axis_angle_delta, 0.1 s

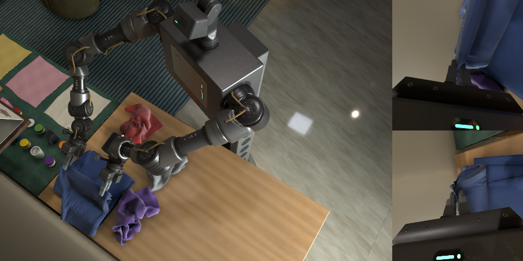R 683 -204 937, 74 27 -62, -58 -21 -79, 8. L 611 -3 937, 74 27 -61, -58 -21 -79, 8. Base. Camera 548 658 2482, -25 -38 -89, -81 59 -3

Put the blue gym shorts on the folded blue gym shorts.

right position: -1.6 -0.7 -1.3; rotation: -0.29 -0.80 -0.53 0.2; gripper: 0.7
left position: -1.6 -0.6 -1.4; rotation: 0.19 -0.41 0.89 0.2; gripper: 0.5
base: 0.0 0.0 0.0
